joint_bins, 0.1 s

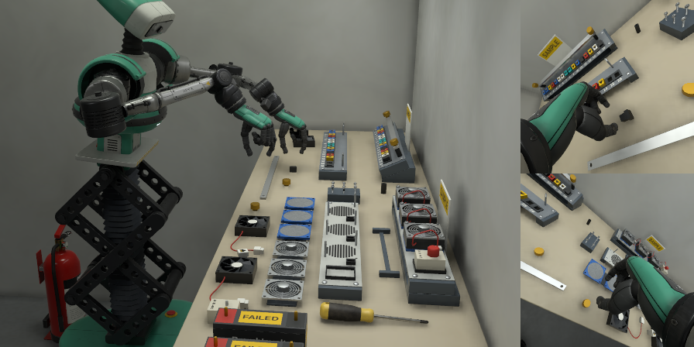R joints 87 81 -73 129 65 -73 52, 463 -267 1023, 1 0 -100, 100 -1 1, 22, tips 15 21 124, 15 73 125, 6 43 74, -10 40 66, -21 39 59. L joints 81 40 -81 108 43 -80 72, 537 83 930, 0 0 -100, -100 -4 0, 22, tips 15 -21 125, 16 -73 126, 7 -44 74, -10 -40 66, -21 -40 59. Torso joints 257. Base. Camera 651 -1946 1509, -10 95 -31, 99 11 -1

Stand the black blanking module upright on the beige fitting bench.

128 125 128 126 127 128 128 59 128 128 128 128 128 128 128 128 128 128 128 128 128 128 128 129 125 126 126 127 124 126 60 128 128 128 128 128 128 128 128 128 128 128 128 128 128 128 128 128 128 128
